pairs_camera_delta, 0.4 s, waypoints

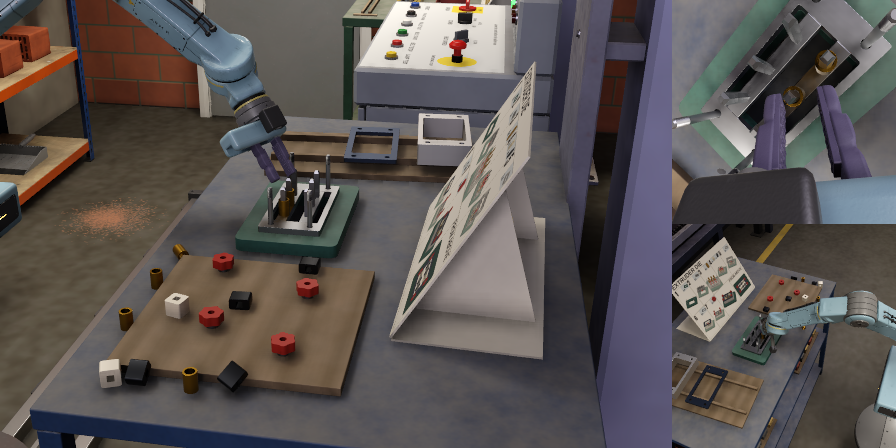R -81 -89 1414, 48 88 -5, -72 35 -60, 23. Base. Camera 615, 0 -90 -43

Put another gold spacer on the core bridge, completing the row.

position x=-30 y=+4 z=-31 rotation rx=+23.8 ry=+30.0 rz=+7.2 | base forward=+0 left=+0 turn_left=+0.0
